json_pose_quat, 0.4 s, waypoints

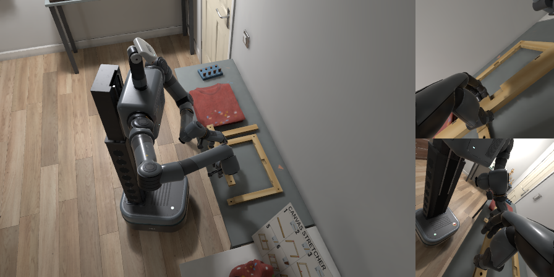R 437 -251 194, -1 0 -100, -32 95 1, 48, tips 16 15 123, 26 79 125, 6 79 125, -16 80 121. L 431 -46 98, 10 4 -99, -94 -32 -11, 30, tips 17 -25 123, 26 -71 124, 6 -71 124, -15 -70 121. Base. Camera 429 -1116 1575, -3 61 -79, 100 7 2
{"right": {"position": [0.437, -0.251, 0.194], "rotation": [0.002, 0.164, -0.986, -0.002], "gripper": 0.048, "thumb": [0.016, 0.015, 0.123], "index": [0.026, 0.079, 0.125], "middle": [0.006, 0.079, 0.125], "ring": [-0.016, 0.080, 0.121]}, "left": {"position": [0.431, -0.046, 0.098], "rotation": [0.047, -0.810, 0.583, -0.030], "gripper": 0.030, "thumb": [0.017, -0.025, 0.123], "index": [0.026, -0.071, 0.124], "middle": [0.006, -0.071, 0.124], "ring": [-0.015, -0.070, 0.121]}, "base": [0.000, 0.000, 0.000]}

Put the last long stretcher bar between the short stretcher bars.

{"right": {"index": [0.027, 0.079, 0.125]}, "left": {"position": [0.402, -0.132, 0.086], "rotation": [0.044, -0.810, 0.584, -0.031], "gripper": 0.015, "thumb": [0.022, -0.063, 0.106], "index": [0.024, -0.046, 0.116], "middle": [0.006, -0.058, 0.120], "ring": [-0.015, -0.064, 0.120]}}
